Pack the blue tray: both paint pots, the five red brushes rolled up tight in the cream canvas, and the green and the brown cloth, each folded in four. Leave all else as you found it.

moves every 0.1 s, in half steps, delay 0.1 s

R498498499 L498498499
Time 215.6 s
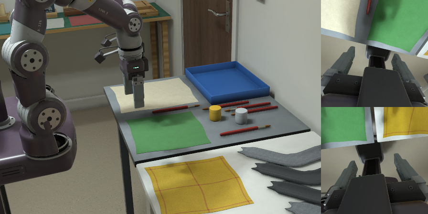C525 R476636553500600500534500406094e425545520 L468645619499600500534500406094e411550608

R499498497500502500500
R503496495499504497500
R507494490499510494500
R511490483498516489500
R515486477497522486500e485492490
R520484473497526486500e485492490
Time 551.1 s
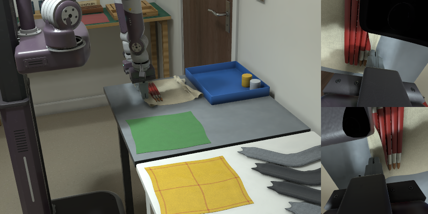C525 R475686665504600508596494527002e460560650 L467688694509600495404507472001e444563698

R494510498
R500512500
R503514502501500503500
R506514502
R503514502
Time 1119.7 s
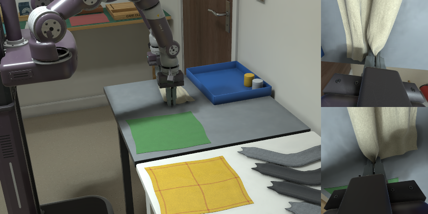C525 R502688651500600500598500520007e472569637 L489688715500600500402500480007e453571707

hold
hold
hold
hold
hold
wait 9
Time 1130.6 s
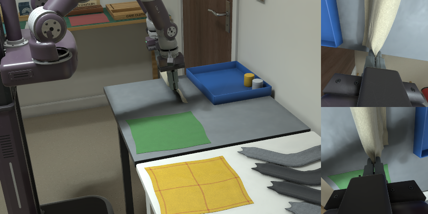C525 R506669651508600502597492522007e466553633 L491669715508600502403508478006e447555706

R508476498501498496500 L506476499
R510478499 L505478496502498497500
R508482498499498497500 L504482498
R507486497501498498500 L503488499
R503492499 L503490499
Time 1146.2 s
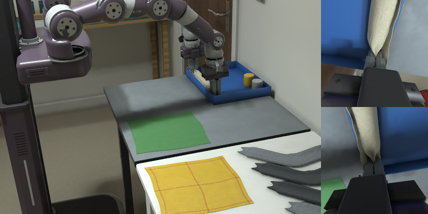C525 R546684657504600501595496530007e491585636 L527684720503600501404504471006e470584710

hold
L498498499
R497500501 L498500499501500498500
R497502501 L498502499
R500502500503500499500 L498502499501498498500
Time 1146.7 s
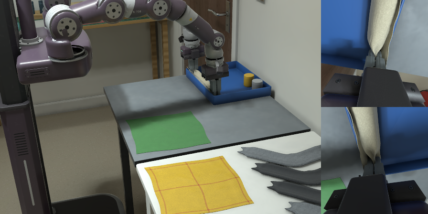C525 R546684657504600501595496530007e491586636 L527684720504600501404504471006e470584709

R500502500 L500502500
hold
R498500499
R498498499
hold
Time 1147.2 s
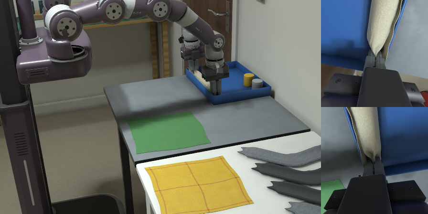C525 R546685657504600502595496530007e491586636 L527685720504600502405505470006e470584709

hold
hold
R498498499500500500503 L498498499500500500504
R500498500500500500509 L500498500500500500510
R502498501 L502498501
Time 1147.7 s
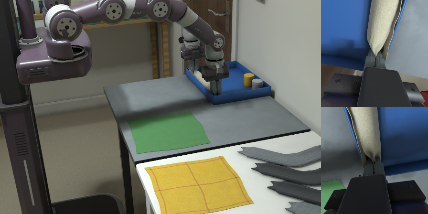C525 R547685657504600502595496530016e491587636 L527685720504600502405505470016e470585709

R504498501500500500506 L504498501501500498506
R506498502 L504498501
R506498502500500500506 L506498502500500500506
R504498501 L506498502
R504498501 L506498502
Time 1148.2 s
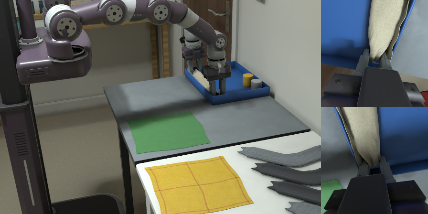C525 R548685658503600502595496530028e491590636 L529685721504600502405505470028e470587709

R504496501
R502498501 L500498500
hold
hold
hold
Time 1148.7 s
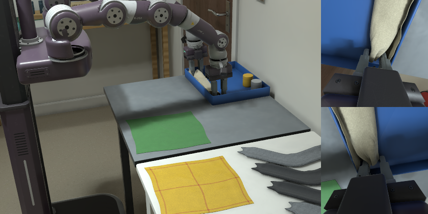C525 R550685658504600502595496530028e491591636 L530685721504600502405505470028e470588709

hold
hold
R496496499
hold
L497498501
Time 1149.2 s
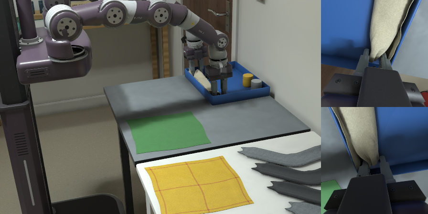C525 R550685658504600502595496530028e491591636 L530685721504600502405505470028e470588709

hold
hold
hold
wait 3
L498496499
R497494498 L498492499
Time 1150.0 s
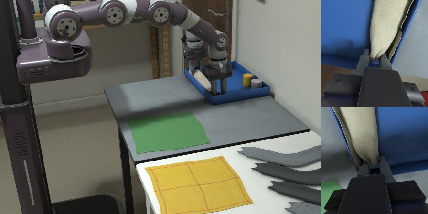C525 R549685658504600502595496530028e491591636 L530685721504600502405505470028e470588710

R497488498 L497488501
R499484497499500497500 L497484501
R499482497 L496482502
R498480499 L497478501
R498478499 L497478501498500499500
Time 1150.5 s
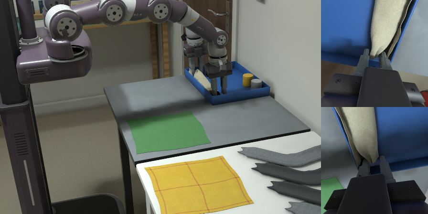C525 R550681658505600502595495530028e491587636 L530681721505600502405505470028e470585710

R497478498 L497480501
R497478498 L497478501
R497478498 L497478501
R498478499499500497500 L497478501501500498500
R497480498 L497478501
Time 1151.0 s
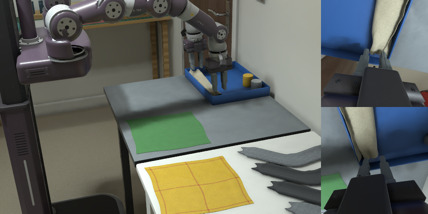C525 R550676658505600502595494530028e491582636 L530676722505600501405505470028e470580710

R498478499 L497478498
R497478498501500498500 L497478498501500498500
R498480499 L497480498
R496482499 L497482501
R497486501 L497488501
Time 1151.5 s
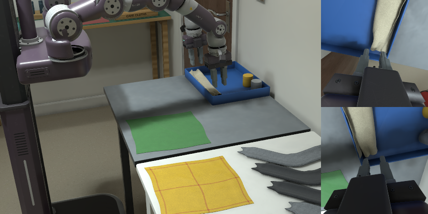C525 R550672657507600502595493530028e490577635 L530671721506600502405507470028e469575710

R497490501 L497490501
hold
hold
hold
R492498497 L493498496
R485496497500502500500 L488496492500502500500
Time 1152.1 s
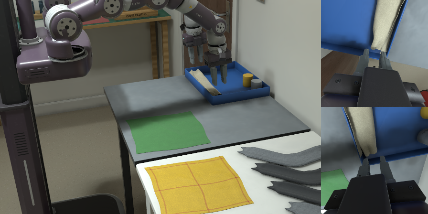C525 R550671658507600502595493530028e490576635 L530670722506600502405507470028e469574710

R472494496 L477494487
R460492495499502502500 L470492483500502500500
R453490496 L462492478499502502500
R447490497499502502500 L459490475499502502500
R446490496499502504500 L457492474498502503500
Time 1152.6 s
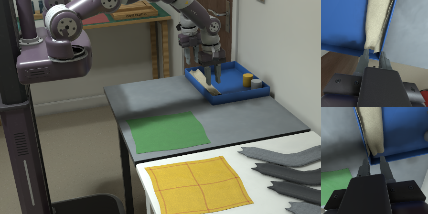C525 R541669657506600502596493528028e486566636 L523669717506600501404506472028e466566707

R446490496499502504500 L456494476499504504500
R448494495 L456496476
R446498496499502502500 L454498475499502502500
R446502496499502504500 L454502475
R446504496 L453504477498500503500
